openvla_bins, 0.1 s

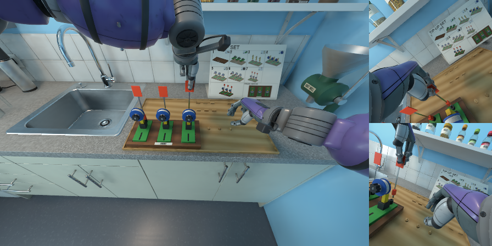R 183 -19 469, -31 37 87, -4 -92 38, 22, tips 15 28 124, 23 65 125, 6 66 126, -10 40 66. L 21 -135 442, 1 67 74, -3 74 -67, 0, tips 15 -41 124, 24 -51 125, 7 -51 125, -10 -42 56. Base. Head 2 44. Camera 426, 0 -72 -69

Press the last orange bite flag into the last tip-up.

132 127 128 119 127 111 59 128 128 128 128 128 128 128 128 128 128 128 128 128 128 128 128 128 128 0 128 128 128 128 128 128 128 128 128 128 128 128 128 128 128 128 128
